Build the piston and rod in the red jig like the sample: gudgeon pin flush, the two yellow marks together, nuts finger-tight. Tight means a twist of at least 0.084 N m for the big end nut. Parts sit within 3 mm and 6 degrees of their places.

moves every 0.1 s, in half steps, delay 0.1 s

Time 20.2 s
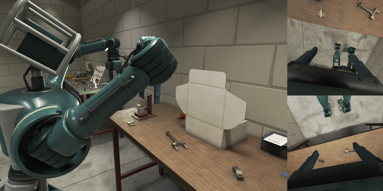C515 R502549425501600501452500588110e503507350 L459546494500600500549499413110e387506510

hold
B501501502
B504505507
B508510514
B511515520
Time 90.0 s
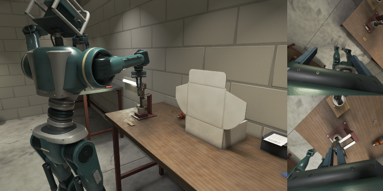C515 R489570587500600500600500502012e495512513 L387510581500600500588500453110e318470556

R500500500501616498500
R500500500498614499500
R500500500498616499500
R500500500501614498500
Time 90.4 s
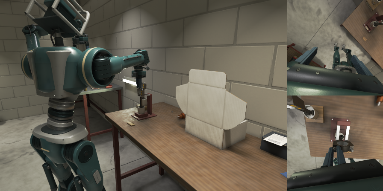C515 R489570587500600500566500425012e495511513 L387510581500600500588500453110e318470556

R500500500501616498500
R500500500498616499500
R500500500498614499500
R500500500500614500500
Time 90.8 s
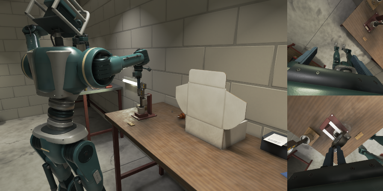C515 R489570587500600500485500401012e495511513 L387510581500600500588500453110e318470556

R500500500501610498500
R500500500498592499500
R500500500500566500500
R500500500500536500500
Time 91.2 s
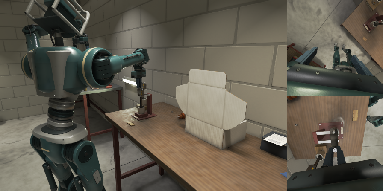C515 R489570587500600500419500441012e495510513 L387510581500600500588500453110e318470556

R500500500500512500500
hold
hold
R500500500500476500510
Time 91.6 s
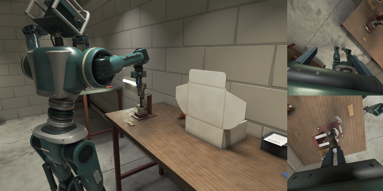C515 R489570587500600500411500455012e495510513 L387510581500600500588500453110e318470556

R500500500500448500509
R500500500500418500500
R500500500500396500500
R500500500500388500500
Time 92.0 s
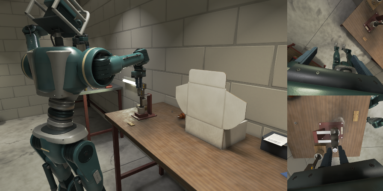C515 R489570587500600500433500426021e495510513 L387510581500600500588500453110e318470556

R500500500500386500500e500498500
R500500500500386500500
R500500500499384502500
R500500500499384502500
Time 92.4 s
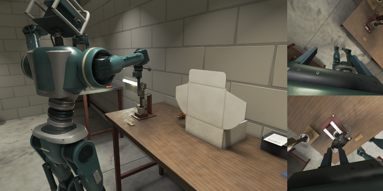C515 R489570587500600500513500401021e495510512 L387510581500600500588500453110e318470556

R500500500502384501500
R500500500502386501500
R500500500500386500500
R500500500500386500500
